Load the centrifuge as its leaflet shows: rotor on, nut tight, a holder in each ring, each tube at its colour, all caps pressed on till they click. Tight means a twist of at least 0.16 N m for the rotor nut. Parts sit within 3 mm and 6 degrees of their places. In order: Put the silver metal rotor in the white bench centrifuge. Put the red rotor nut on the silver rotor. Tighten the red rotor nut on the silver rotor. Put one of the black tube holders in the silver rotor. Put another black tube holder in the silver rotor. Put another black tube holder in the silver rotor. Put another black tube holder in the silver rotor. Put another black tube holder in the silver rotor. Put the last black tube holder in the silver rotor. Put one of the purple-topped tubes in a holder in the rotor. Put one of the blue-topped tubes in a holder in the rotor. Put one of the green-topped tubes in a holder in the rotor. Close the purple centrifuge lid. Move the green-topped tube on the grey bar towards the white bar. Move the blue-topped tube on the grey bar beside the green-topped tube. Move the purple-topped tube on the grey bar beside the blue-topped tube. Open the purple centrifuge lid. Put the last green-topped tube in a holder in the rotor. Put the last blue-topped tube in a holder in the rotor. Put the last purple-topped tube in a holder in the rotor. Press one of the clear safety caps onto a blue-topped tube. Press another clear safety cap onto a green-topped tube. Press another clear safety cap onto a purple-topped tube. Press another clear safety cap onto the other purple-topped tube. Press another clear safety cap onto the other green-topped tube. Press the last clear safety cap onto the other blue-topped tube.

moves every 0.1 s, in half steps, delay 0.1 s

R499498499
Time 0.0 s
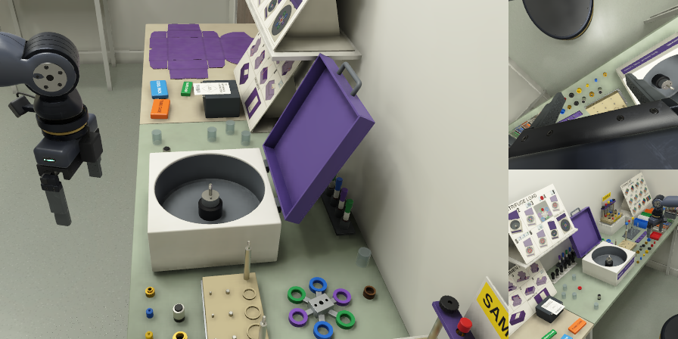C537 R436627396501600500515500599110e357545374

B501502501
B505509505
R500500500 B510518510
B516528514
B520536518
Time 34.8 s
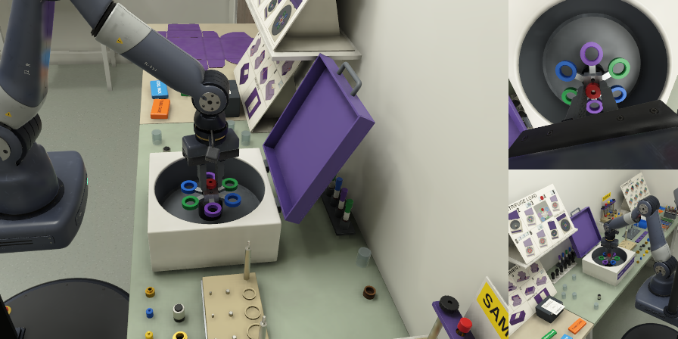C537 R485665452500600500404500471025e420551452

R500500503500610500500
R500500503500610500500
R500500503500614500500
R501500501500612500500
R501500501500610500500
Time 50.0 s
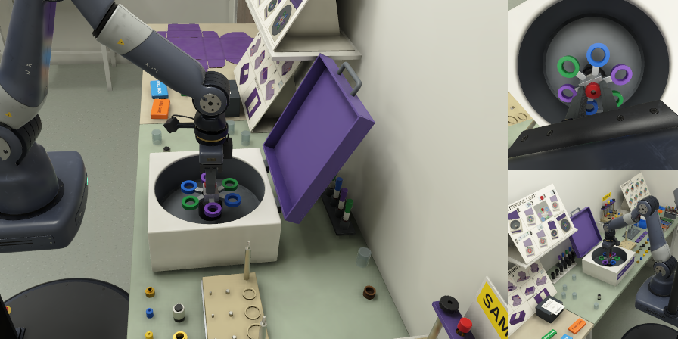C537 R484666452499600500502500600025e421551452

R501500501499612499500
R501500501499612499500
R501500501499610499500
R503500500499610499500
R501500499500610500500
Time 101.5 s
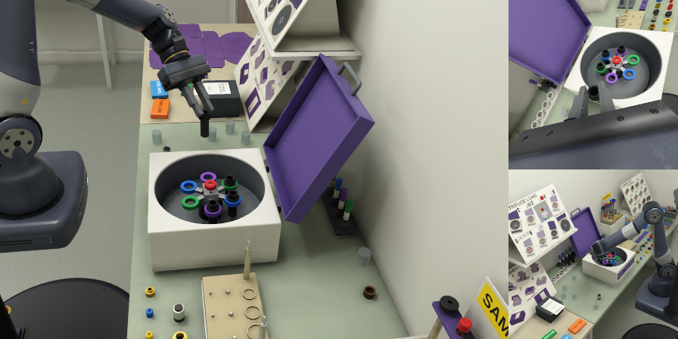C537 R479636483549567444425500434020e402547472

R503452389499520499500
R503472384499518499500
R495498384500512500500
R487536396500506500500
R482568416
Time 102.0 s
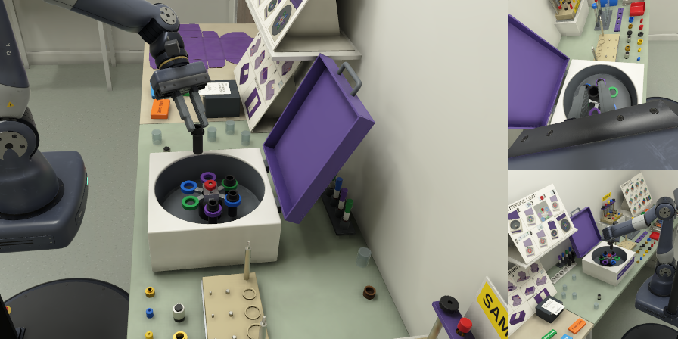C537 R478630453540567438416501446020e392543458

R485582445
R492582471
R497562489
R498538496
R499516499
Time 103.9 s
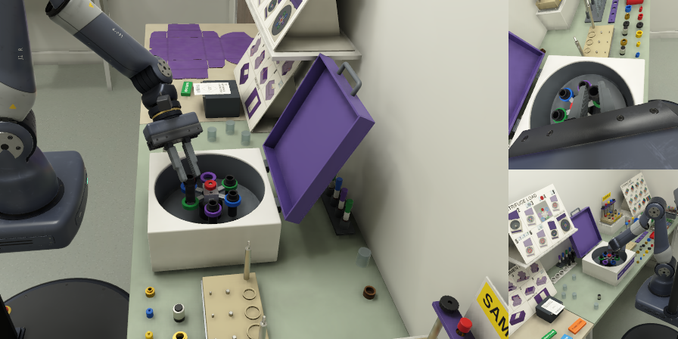C537 R475652443540567437415500447020e404545461

R499512499
hold
R500502500
hold
hold
R499516499
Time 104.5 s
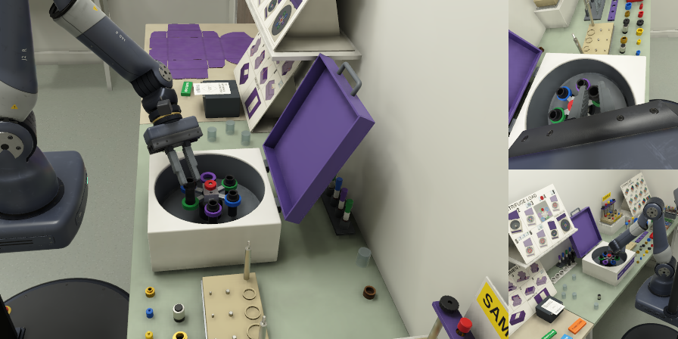C537 R475655443540567437415500447020e406546462

R499534499
R497540500
R497538500
R500528500
R500518500
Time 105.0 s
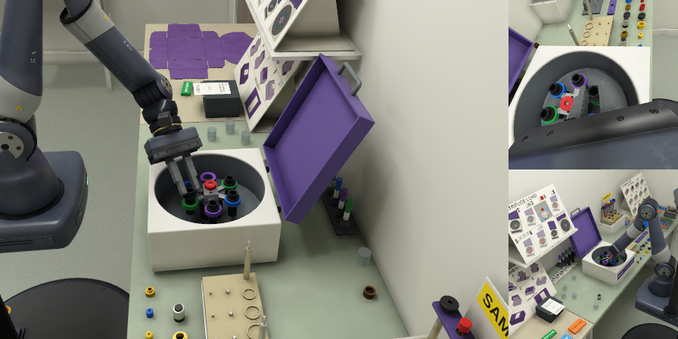C537 R475663443540567437415500447020e414549465

R499508499
R499504499500500500510
R499502499500500500508
hold
hold
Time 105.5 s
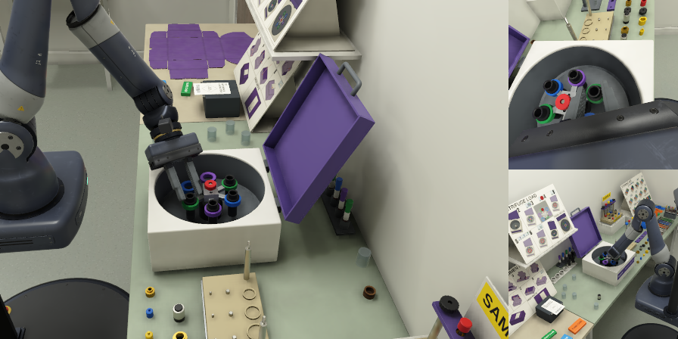C537 R475666443540567437415500447029e416550466

hold
hold
R496488513
R497478530500500500504
R514474559499498499500
R538476586497496497500
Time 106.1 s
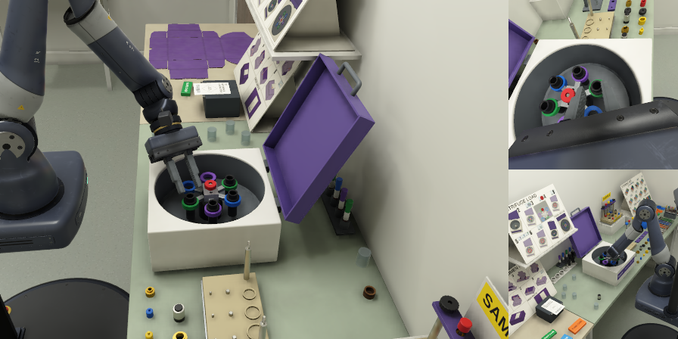C537 R475662448540567437415500447032e414549467

R557484601496494499500
R570492602496494499500
R577496603496494496500
R577496600496492496500
R577496600496492496500
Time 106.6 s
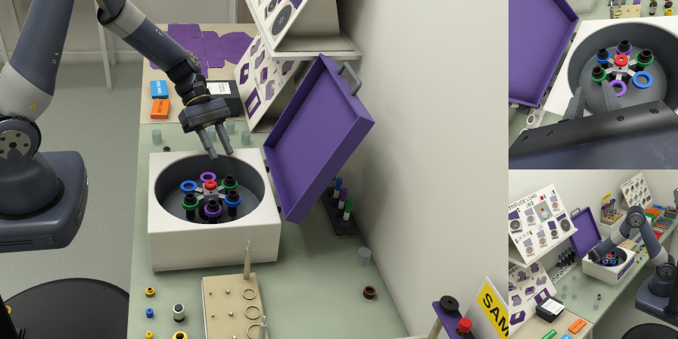C537 R492659476545563436418500442032e421556480

R578498598496492496500
R584504595497492494500
R590508585497492494500
R598522565496492496500
R602534539496492496500
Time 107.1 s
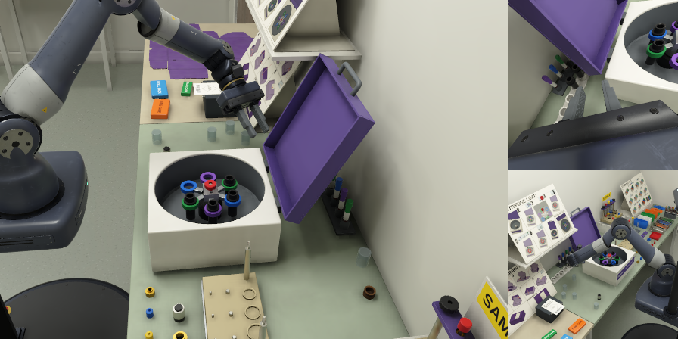C537 R516661502551559437423500437032e432572495

R595544503498494496500
R577548475500494497500
R551536468500496497500
R529520475
R511508485
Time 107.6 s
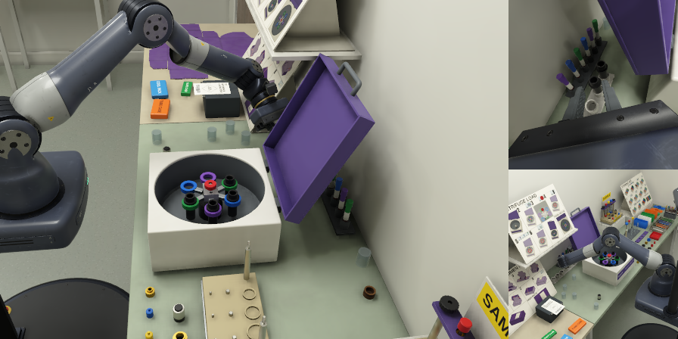C537 R536672501554556438425500434032e446590498

R502502491
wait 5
R497498497
hold
R497496497
hold
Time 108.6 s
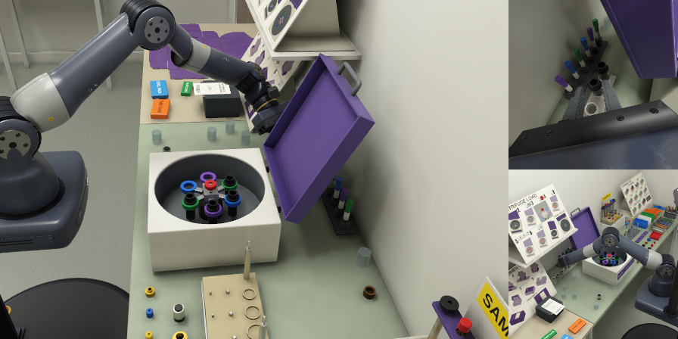C537 R537673499555556438425500434032e447590497

hold
R504502493
R508506485
R515512478499498499500
R519516476
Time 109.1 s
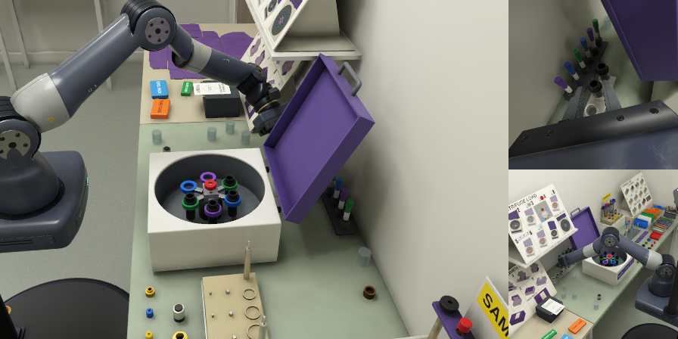C537 R538673498555556438425500434032e448591497

R515516481
R508508485
hold
R500500497
hold
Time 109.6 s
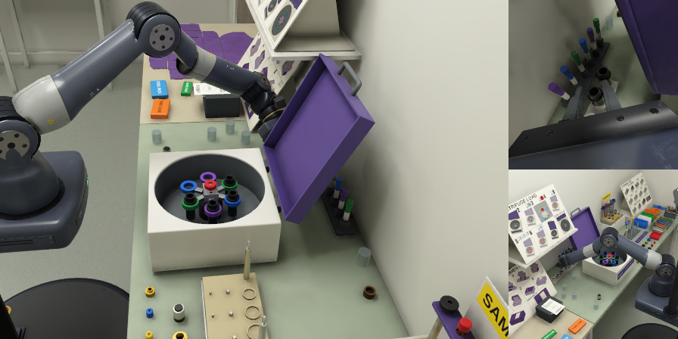C537 R541677494556555438426500433032e450593495

hold
R499498499500500500482
hold
hold
hold
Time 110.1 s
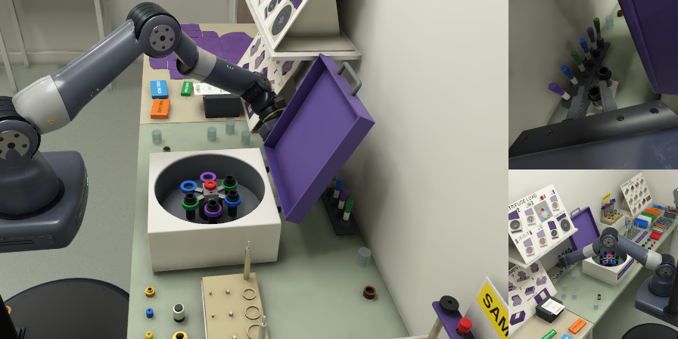C537 R541677494556555438426500433021e450594495

hold
R497498497500500500493
R497498497500500500504
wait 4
R500482497
R499464499
R489452503
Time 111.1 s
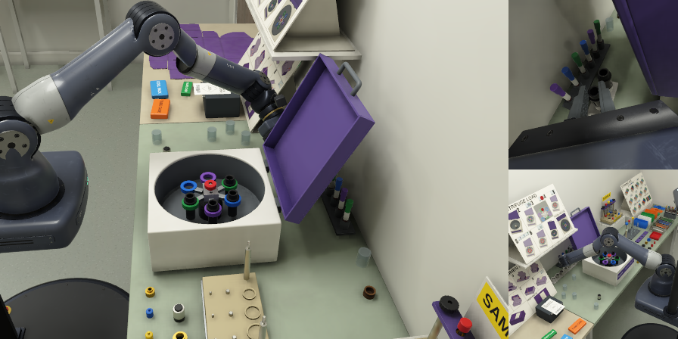C537 R541675494556555438426500433020e450593495

R476448511
R449446526
R421448542
R406446547
R400446541
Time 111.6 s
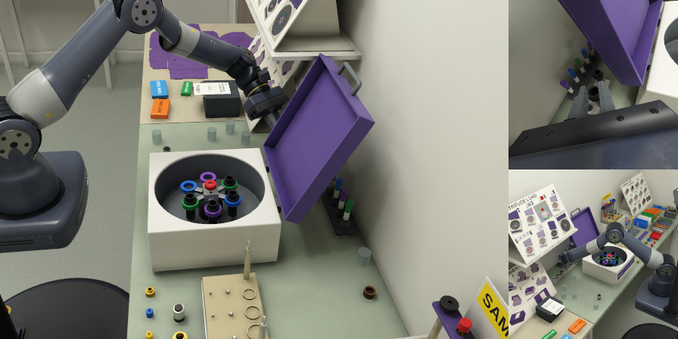C537 R528661502556555438426500433020e441581496

R395446520
R392446496
R394448465
R401454442
R409462425
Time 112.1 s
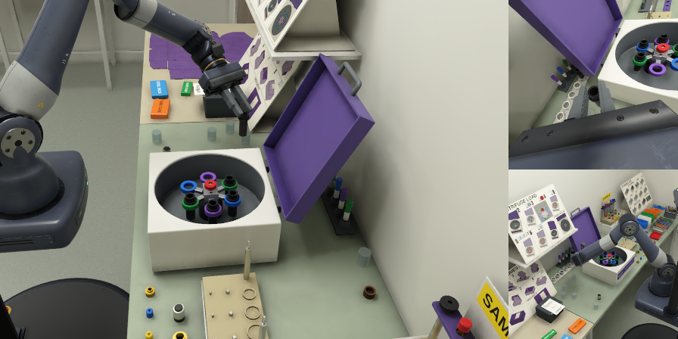C537 R500647502556555439426500432020e422563493

R414468413
R422474404
R427484399
R440502394
R454518393
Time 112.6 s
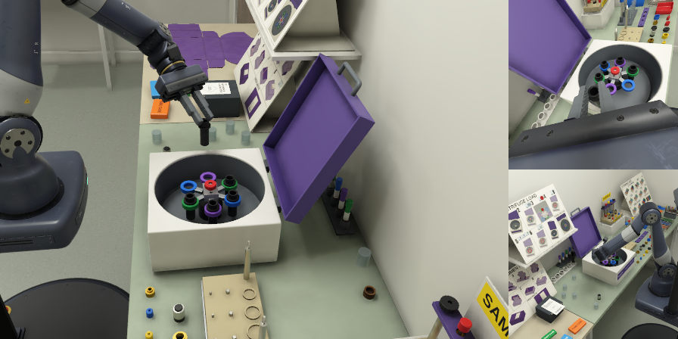C537 R478640478556555439426500433020e404548475

R472534404
R485540421
R493534448
R497524470
R498512487
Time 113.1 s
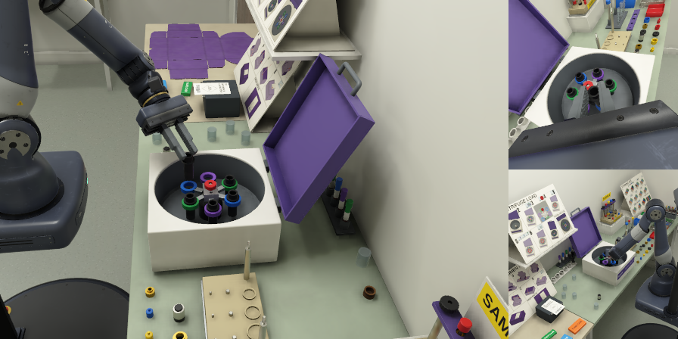C537 R473649457556555438426500433020e401545467

hold
R500500497
hold
hold
R500504500
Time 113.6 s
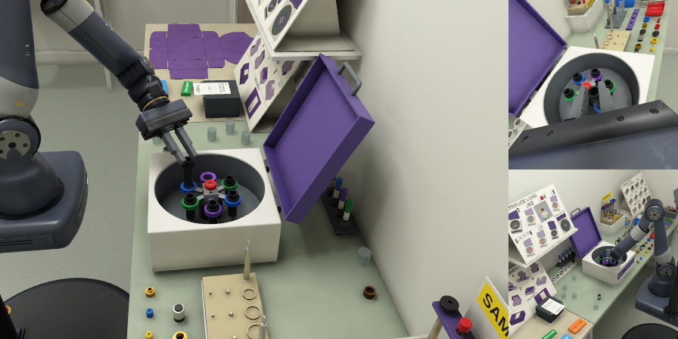C537 R473650456556555438426500433020e403546467

R501510501
R501512501
R500512500
R499512499
R500512497
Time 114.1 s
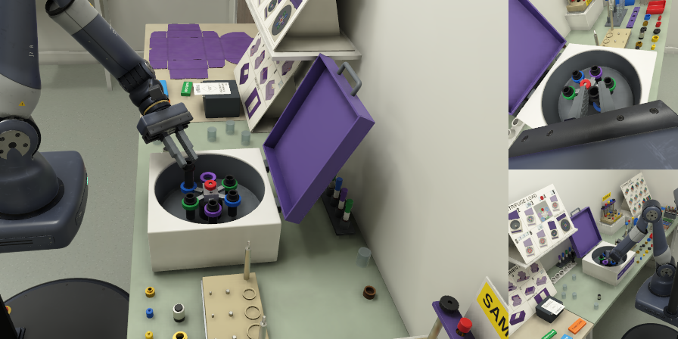C537 R473653456556555438426500433020e405547469

R500508497
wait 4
R500500500
hold
hold
hold
R500516500
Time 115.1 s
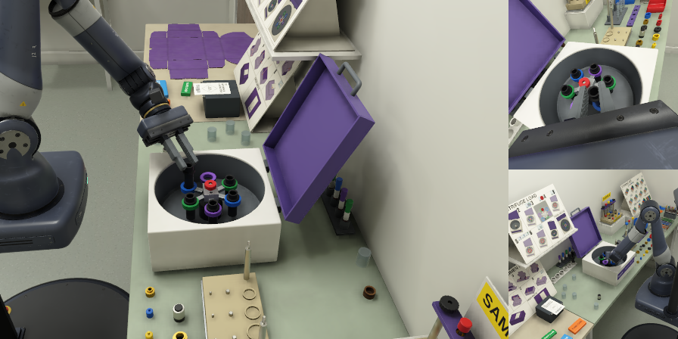C537 R473654456556555438426500433020e407548470

R500534500
R501542501
R500538500
R500526500
R499518499
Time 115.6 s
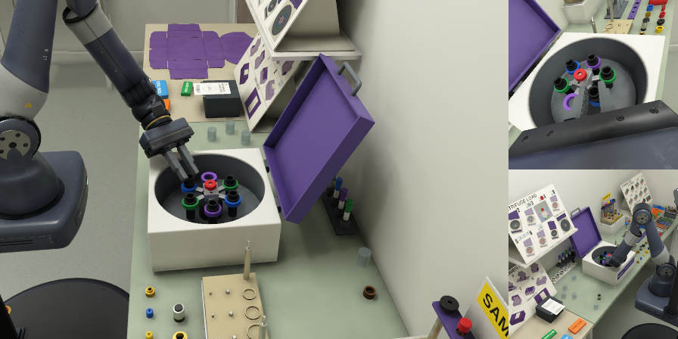C537 R473663457556555438426500433020e414552475

R499510499
R499504499500500500510
R499502499500500500508
hold
hold
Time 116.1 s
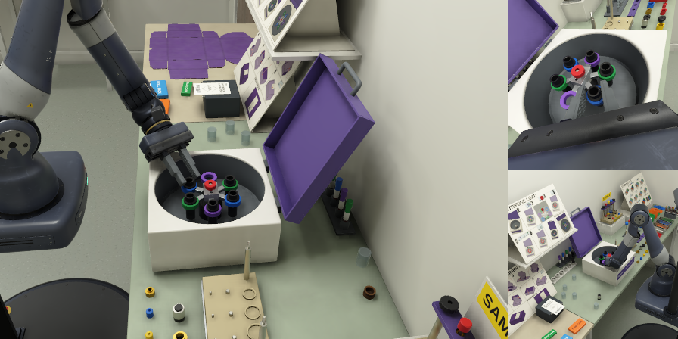C537 R473666457556555438426500433028e417553477

hold
R501498499
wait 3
R490490508
R484480523501502499504
R488470549500504497500
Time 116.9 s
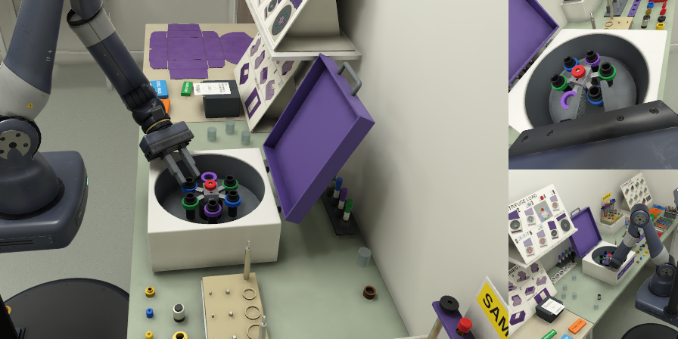C537 R473665458556555438426500433028e416553477

R502464569499508499500
R532470581499512499500
R563482585497514497500
R583494578497514497500
R592500571497516497500
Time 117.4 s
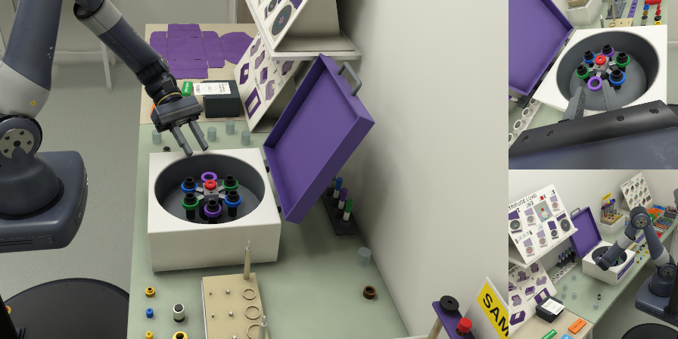C537 R478657476551553433420501440032e414555484

R596504564497516497500
R599508561496516496500
R602508558496516496500
R600510553497516497500
R601514543497516497500
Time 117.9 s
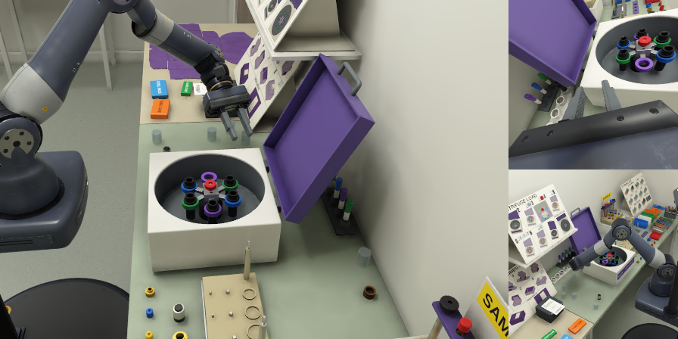C537 R505659495540550423411500454032e432574498

R601518535496514496500
R597524513496512496500
R592530492497510497500
R579536469497508497500
R561540450497508497500
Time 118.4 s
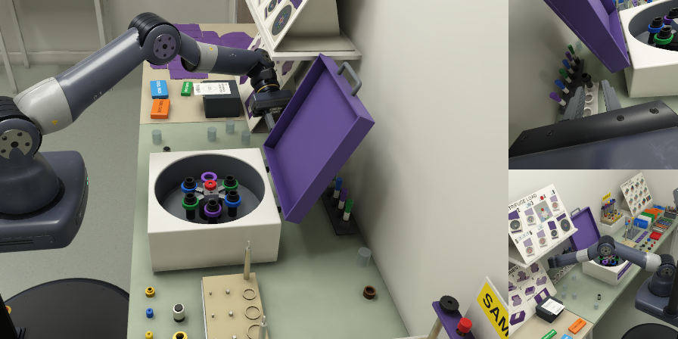C537 R531665501529547417406500467032e450606504

R540532447
R522520458500502497500
R509508476
R502502489
hold
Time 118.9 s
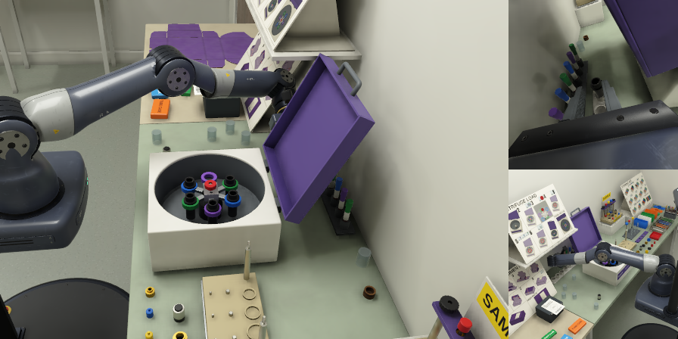C537 R541673491526545415404500471032e457619499

hold
hold
R497502492
R498508482
R502512472
R504514466
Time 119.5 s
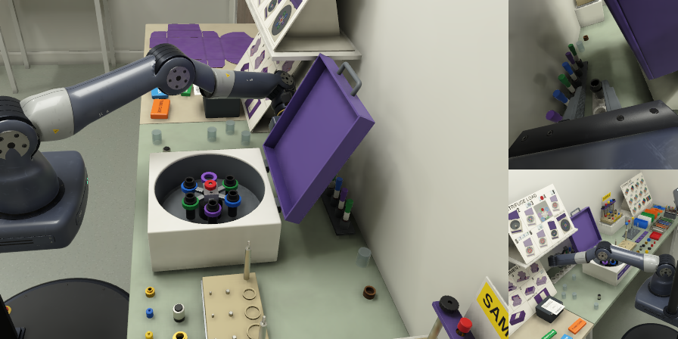C537 R541674489527545415404501471032e457617499

R504510471501500501500
R502506483
R500502492
hold
hold
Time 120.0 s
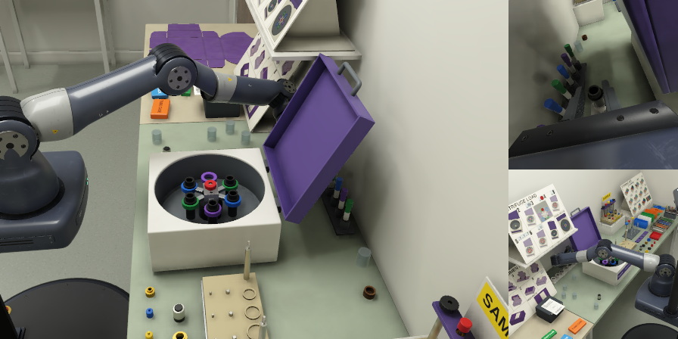C537 R542677483526546415404500471032e458616496

hold
hold
R500498497500500500482
hold
hold
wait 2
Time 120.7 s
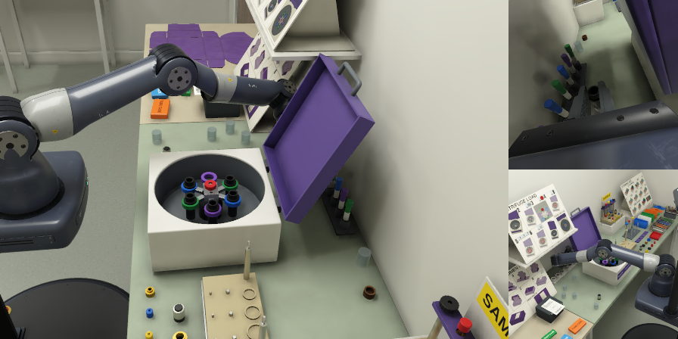C537 R542677483526546415404500471020e459616496

R497498497500500500493
R497498497500500500504
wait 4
R499484499
R497466500
R495450506
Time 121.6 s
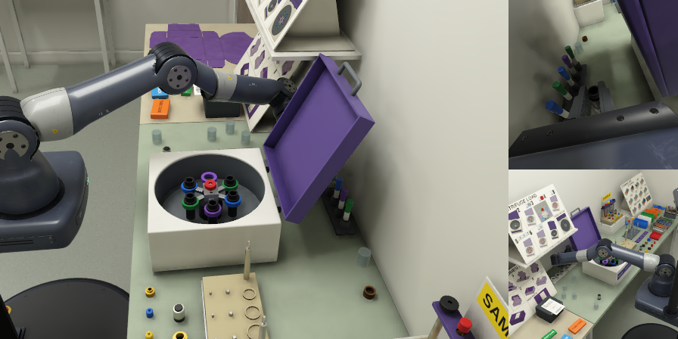C537 R542675483526545415404500471020e458615496

R488444516
R474458544
R458478573
R448496593
R444508597
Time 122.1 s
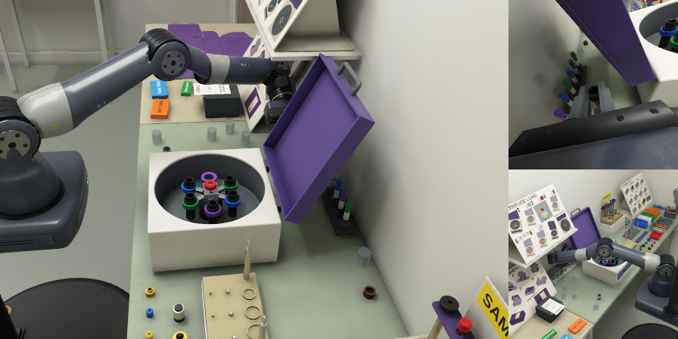C537 R536665496526546415404500470020e454610500

R438508589500502500500
R431496573
R422474538
R418454501
R421440465500504500500
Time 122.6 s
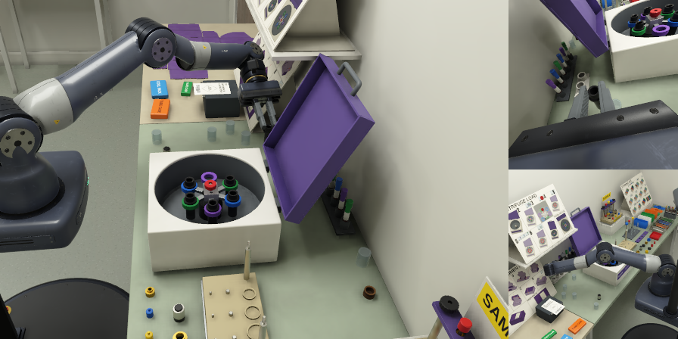C537 R517663514526545415404500471020e445608511

R424432441500510500500
R431426424501518501500
R437426418501522501500
R442428415500516500500
R444428413
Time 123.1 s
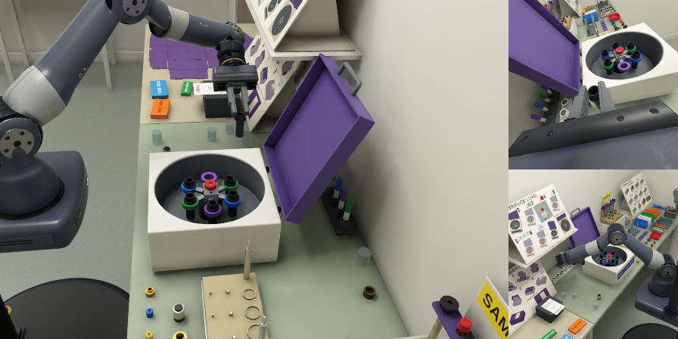C537 R498645498516546413402500482020e434579501

R445432412
R445440412
R452460416
R464486421
R480526436
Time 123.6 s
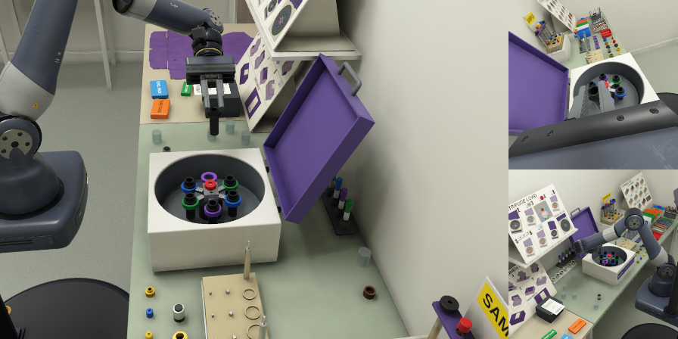C537 R484630475515546412401500484020e420558484

R492558449
R498576466
R499576480
R500558492
R500536494
